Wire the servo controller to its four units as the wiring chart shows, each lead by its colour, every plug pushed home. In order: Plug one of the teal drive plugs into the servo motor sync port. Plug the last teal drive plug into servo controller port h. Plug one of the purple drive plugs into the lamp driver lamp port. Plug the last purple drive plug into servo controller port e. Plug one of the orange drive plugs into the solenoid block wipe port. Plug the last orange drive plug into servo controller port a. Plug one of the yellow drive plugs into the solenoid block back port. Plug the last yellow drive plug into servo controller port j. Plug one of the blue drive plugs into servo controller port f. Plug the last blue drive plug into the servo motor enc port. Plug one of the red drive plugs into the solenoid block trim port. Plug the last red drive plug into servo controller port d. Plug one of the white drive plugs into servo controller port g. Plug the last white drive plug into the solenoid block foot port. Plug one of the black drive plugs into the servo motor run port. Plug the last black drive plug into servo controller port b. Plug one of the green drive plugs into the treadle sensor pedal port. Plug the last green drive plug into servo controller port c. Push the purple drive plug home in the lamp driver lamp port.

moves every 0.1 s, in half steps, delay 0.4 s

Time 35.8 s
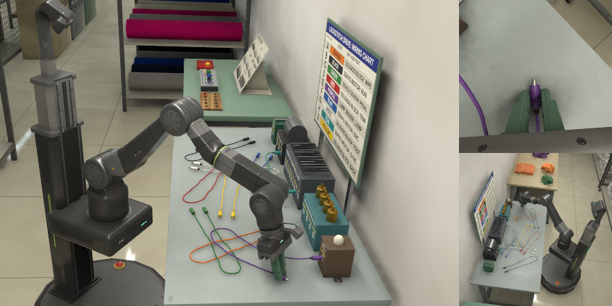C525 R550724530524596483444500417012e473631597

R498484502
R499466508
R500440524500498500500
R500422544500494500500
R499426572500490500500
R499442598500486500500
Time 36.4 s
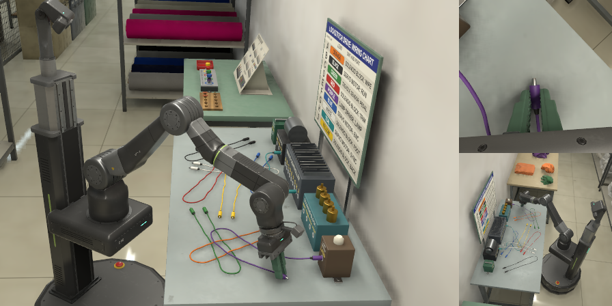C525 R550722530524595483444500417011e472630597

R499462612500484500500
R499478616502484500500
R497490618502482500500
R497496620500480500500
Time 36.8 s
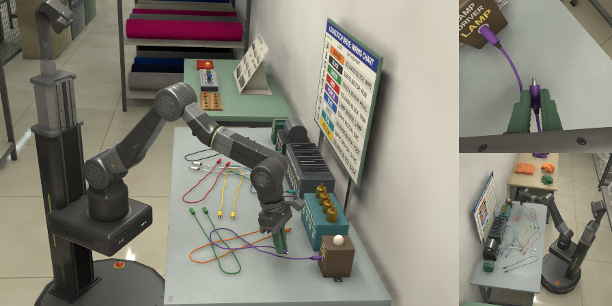C525 R550707542526595484448500414011e467622604

R499498620500480500500
R499498620502480500500
R497498620502478500500
R497498620500478500500
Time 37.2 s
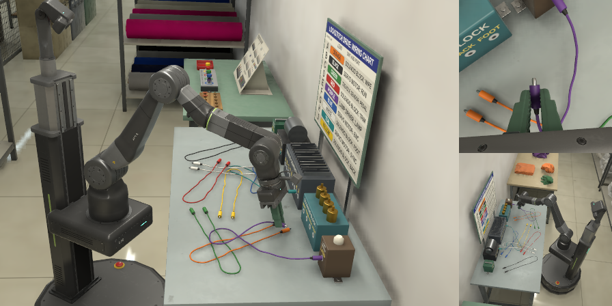C525 R550703568528595488460500408011e461613617

R497498618500478500500
R497498618502478500500
R497496618502480500500
R497498620500480500500
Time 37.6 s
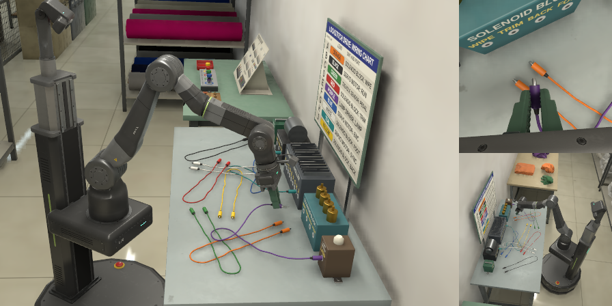C525 R551703595529595492475500403011e456608628

R499500620500482500500
R501502619502482500500
R507508615502484500500
R516516610500486500500
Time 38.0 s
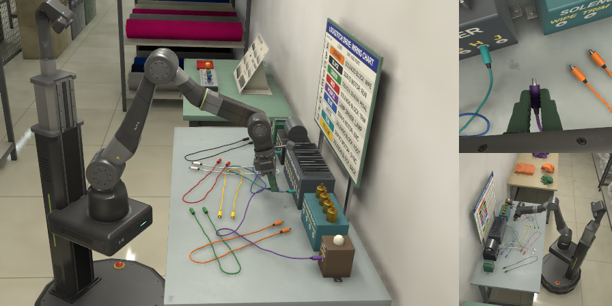C525 R551703621530595497491499400011e453605638

R528528585500490500500
R537536554502494498500
R536536523
R527528509
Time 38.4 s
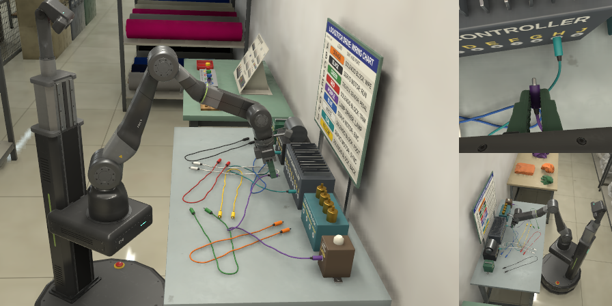C525 R552705647529596500504499400011e452606647

R518518502
R510510499
R504504498
hold
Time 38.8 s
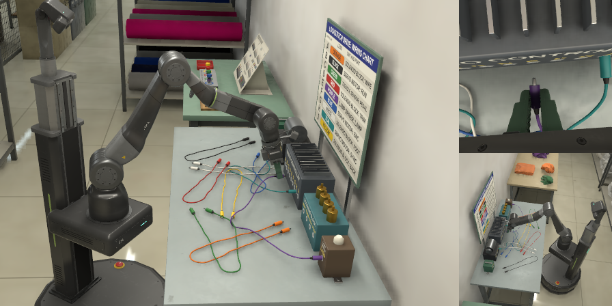C525 R560712658530596502508500400011e461611653

hold
hold
hold
hold
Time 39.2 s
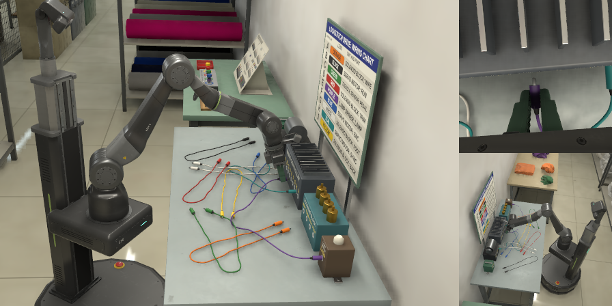C525 R563715658530595502508500400011e464614654

R496498498
hold
hold
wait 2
R502496500500500502500
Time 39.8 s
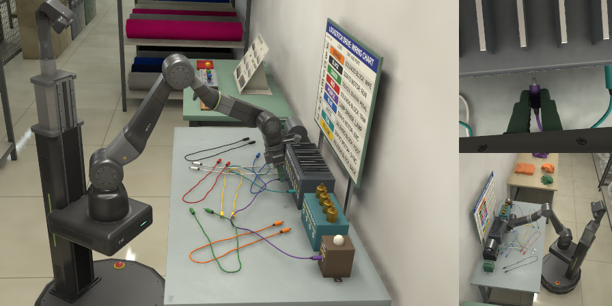C525 R562715657530595502508500400011e464614654

R506496501
R508496501
R508498501
R510498501
R514498501
R518498502
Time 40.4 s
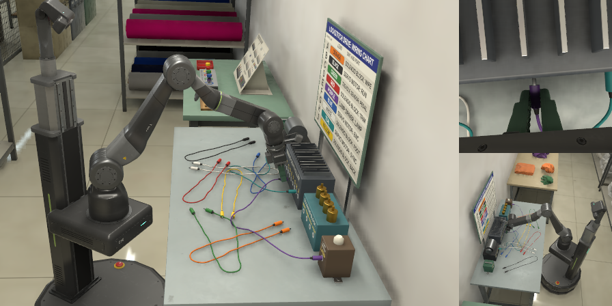C525 R564715658529596502508500400011e465614654

R522498502
R520498502
hold
R506498501
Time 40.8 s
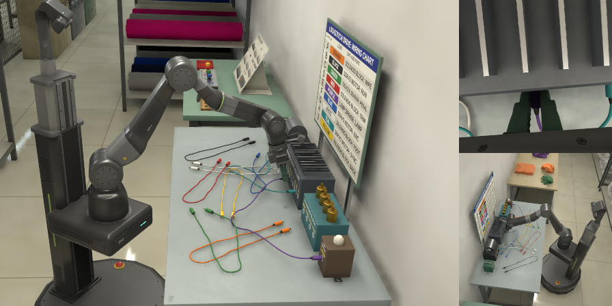C525 R565714658528596502508500400011e467616654

R500498500
R498498500
hold
hold
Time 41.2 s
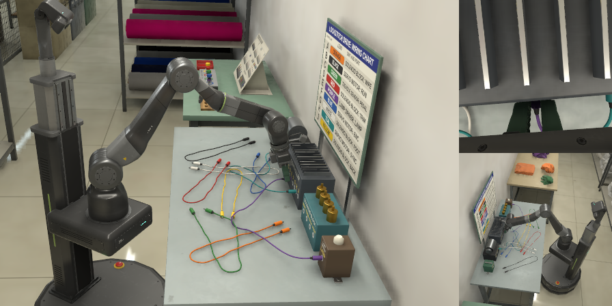C525 R567714658527596502508500400011e468617654

R500498500500500500510
hold
hold
hold
R494492497
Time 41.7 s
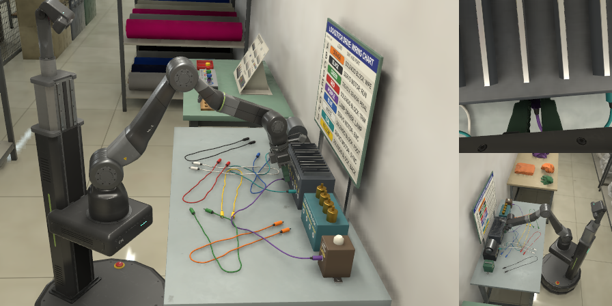C525 R567714658529596502508500400011e467616654

R490480497
R485468493500498500500
R477456484500496500500
R474456461500492498500
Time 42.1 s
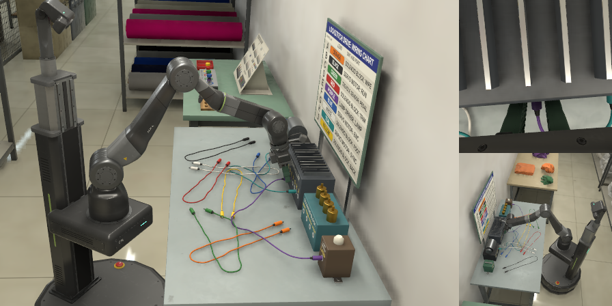C525 R567714658528596502508500400021e468616654

R475466429500486498500
R477482405500480500500
R478494391500476500500
R480502388500472500500
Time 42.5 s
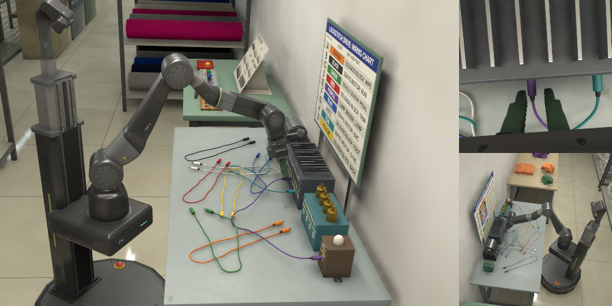C525 R563706654529596503511500401021e461611651

R480508388500470500500
R482512390500472500500
R482516390500472500500
R484518398500476500500
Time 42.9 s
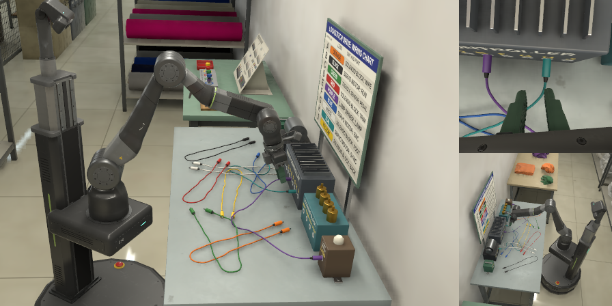C525 R558704634529596507526500403021e458609643

R484520412500482500500
R488518435498488500500
R492514457
R494508477
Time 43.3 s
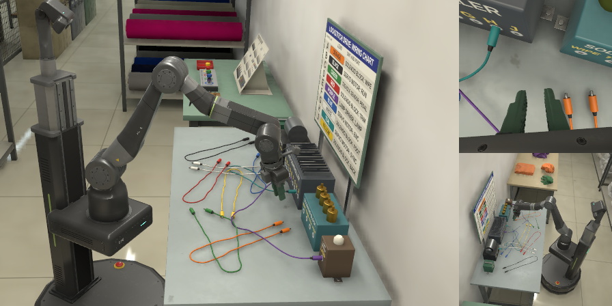C525 R554708607526595515548500412021e461611629

R497502492500500500500
hold
hold
hold
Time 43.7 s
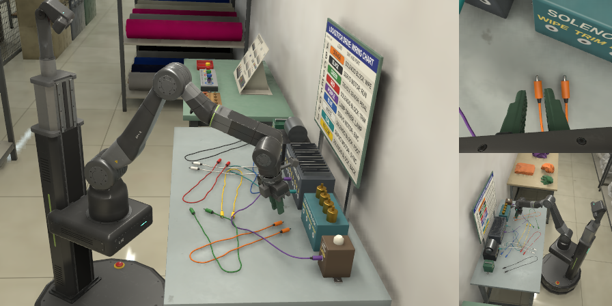C525 R553711597525596515553500415021e463613623

hold
R498500500
R498500502
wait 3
R502512500
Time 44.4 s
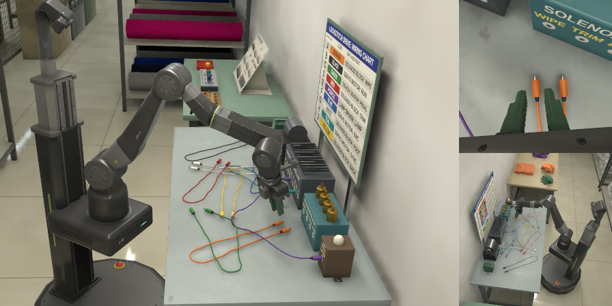C525 R553712597525596516553500415021e463613623

R504526500
R502536502
R500540502500500498500
R500536502
R500528500
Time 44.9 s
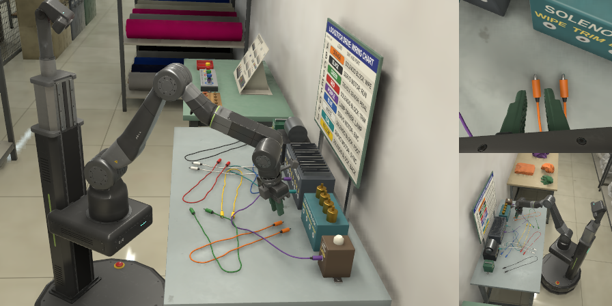C525 R553713597525596516553500415021e464613623

R498516500
R498508500500500500479
R498504500
hold
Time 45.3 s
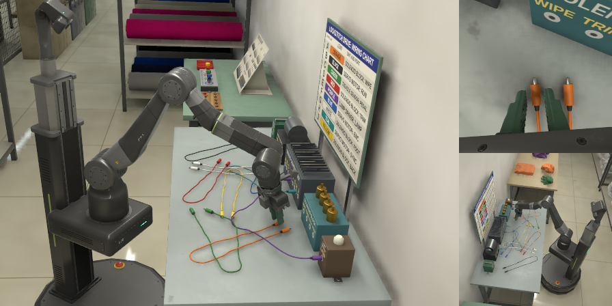C525 R554722597525595516553500415021e468617622

hold
hold
R498498500
hold
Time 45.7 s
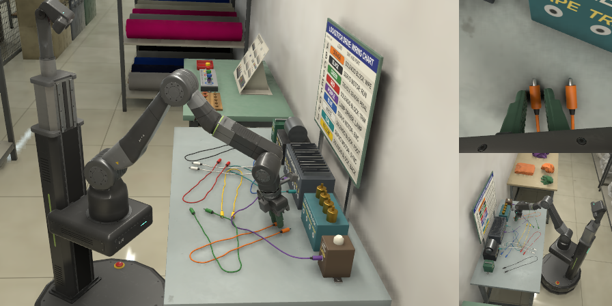C525 R554724597525595516553500415021e468617622

hold
R500486500
R502470502
R504454504500504498500
R506444505500512500500
R508434505500526500500
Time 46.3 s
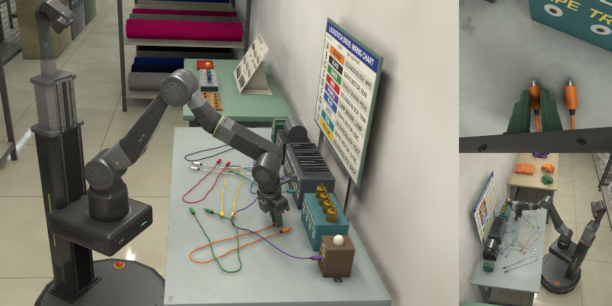C525 R553724597525595516553500415011e468617622

R507434507500538500500
R503444512500536500500
R501464514500530500500
R511494515500528500500
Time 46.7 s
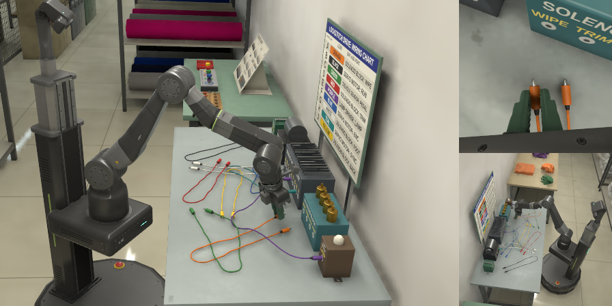C525 R555714598526595514547500412011e464613625

R525520514500526502500
R533534511500520502500
R533536507500514500500
R530530503500508498500
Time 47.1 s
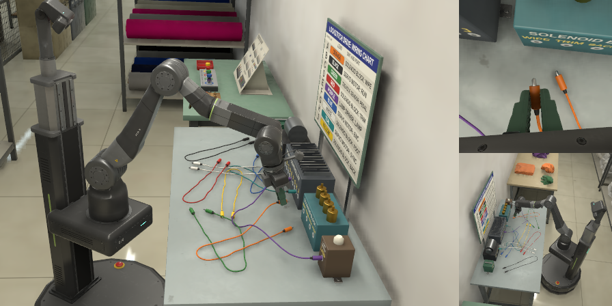C525 R556704600529595507525500403011e460610628

R524524502
R516516502
R508510501
R504504500
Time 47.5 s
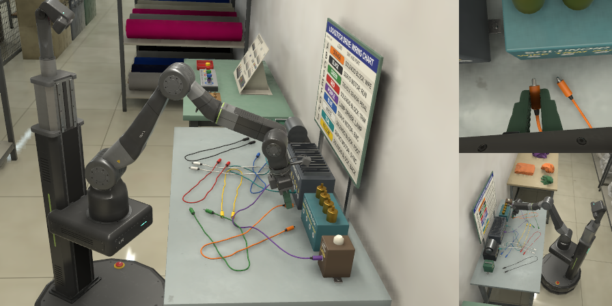C525 R564711602529596503508500400011e468616629

hold
hold
hold
R500496500
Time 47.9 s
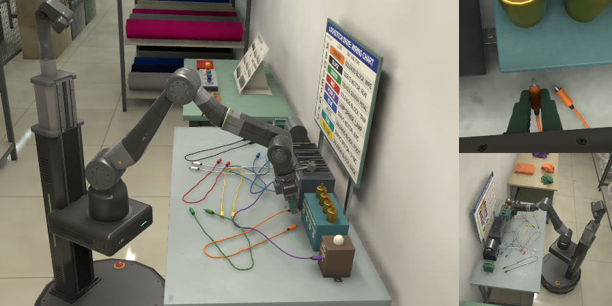C525 R567715602529596502508500400011e471618629

R504496500500500502500
R508498501
R510498501
R510498501
R516498502
